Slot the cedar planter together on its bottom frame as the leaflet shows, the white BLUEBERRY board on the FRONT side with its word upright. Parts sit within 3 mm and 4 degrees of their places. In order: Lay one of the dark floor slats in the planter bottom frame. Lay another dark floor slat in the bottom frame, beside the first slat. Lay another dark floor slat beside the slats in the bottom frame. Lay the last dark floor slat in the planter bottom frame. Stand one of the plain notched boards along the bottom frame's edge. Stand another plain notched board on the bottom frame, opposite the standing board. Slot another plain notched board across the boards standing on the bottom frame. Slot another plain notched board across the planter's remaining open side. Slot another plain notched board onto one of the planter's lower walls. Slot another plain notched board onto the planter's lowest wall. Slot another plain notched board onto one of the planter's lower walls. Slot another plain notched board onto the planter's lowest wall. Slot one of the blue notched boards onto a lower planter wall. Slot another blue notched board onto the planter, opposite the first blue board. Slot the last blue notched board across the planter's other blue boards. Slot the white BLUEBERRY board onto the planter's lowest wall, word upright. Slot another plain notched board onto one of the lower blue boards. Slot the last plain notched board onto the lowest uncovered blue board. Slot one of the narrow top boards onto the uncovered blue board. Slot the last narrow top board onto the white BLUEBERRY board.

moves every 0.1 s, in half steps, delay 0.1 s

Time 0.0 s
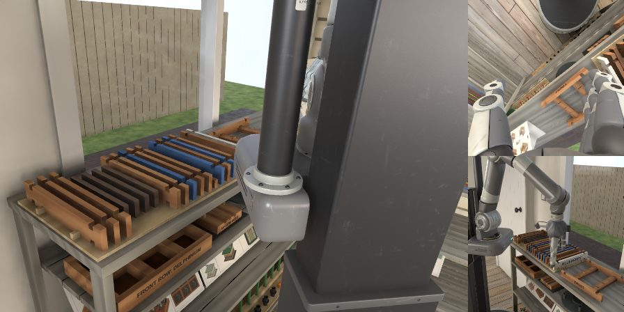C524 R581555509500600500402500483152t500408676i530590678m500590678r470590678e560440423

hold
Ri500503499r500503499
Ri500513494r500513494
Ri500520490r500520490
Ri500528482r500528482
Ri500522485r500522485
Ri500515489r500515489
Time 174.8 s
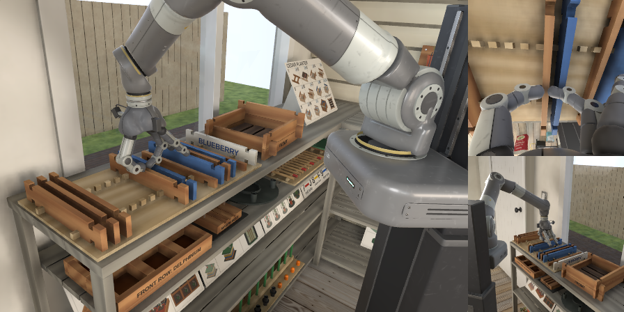C524 R450600446504600504557495582005t500485659i530624657m500513661r470624658e507484379

Rt500503497i500496504m500492495r500497503
Rt500505495i500493506m500489492r500493506
Rt500506496i500491507m500490494r500490508
Rt500507496i500490507m500489494r500491507
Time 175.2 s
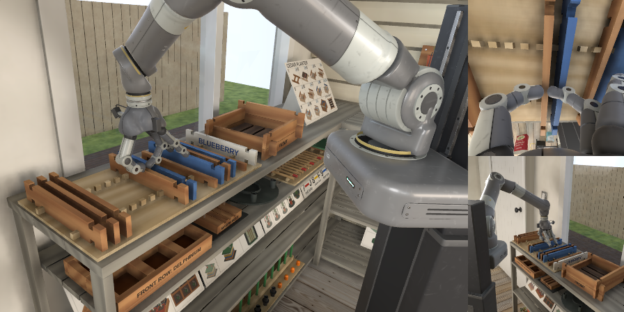C524 R450600446504600504557495582005t500484658i530618663m500512661r470620661e507484379

Ri500493505r500492506
Rr500492505
R500496500i500501499r500493505
R500478500
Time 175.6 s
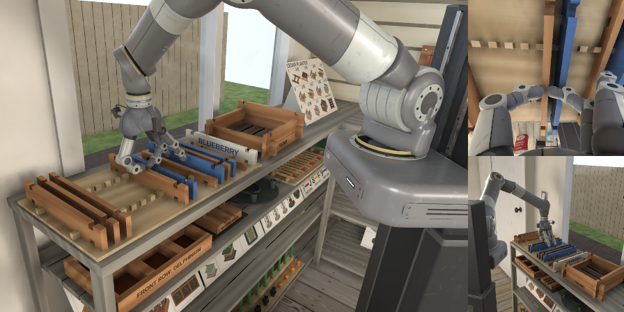C524 R450600446504600504557495582005t500484658i530606672m500512661r470609669e507484379

R500456500r500495503
R500442500r500500499
R500438500
R501450504i500505497r500498501
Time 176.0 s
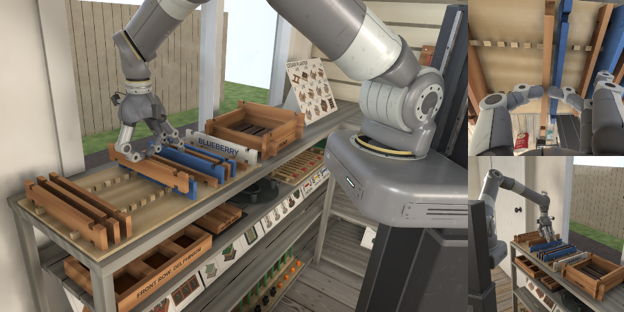C524 R450590446503600504557495582005t500484658i530603673m500512661r470605672e510480379

R508464510500500500500r500493504e510486500
R523470529
R539472552
R556474578
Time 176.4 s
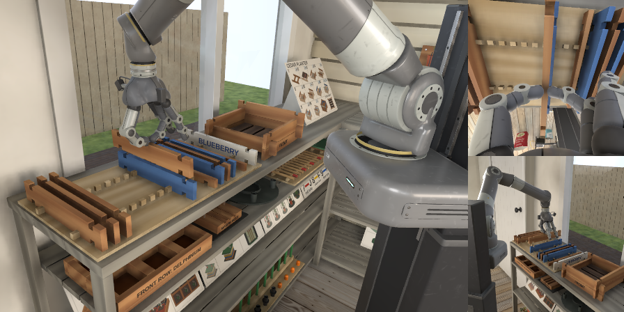C524 R453581450503600504557495582005t500484658i530607671m500512661r470600675e513475380

R568476593498498500500
R573478596
R575480598498498502500
R573482598498498502500
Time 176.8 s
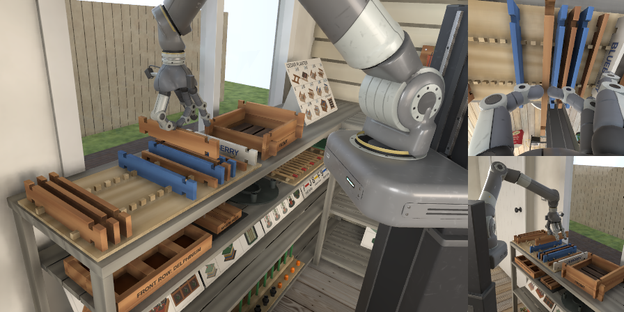C524 R469576471503600503556496583005t500484658i530608671m500512661r470599675e516468391

R573484598498498500500
R573486598500498500500
R573488598500498502500
R575488598498498502500e505496570
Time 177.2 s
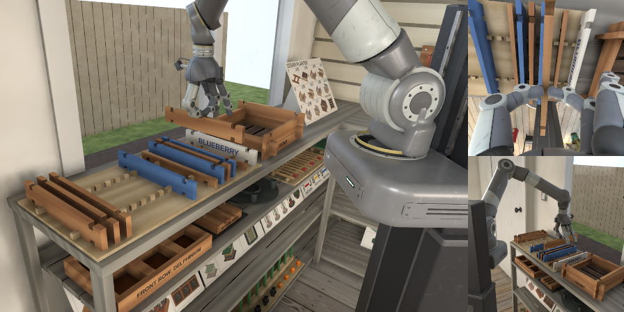C524 R485573493501600502554498584005t500484658i530608671m500512661r470599675e518464406

R575490598498496500500
R571492595500496500500
R568494591500498502500
R562498581
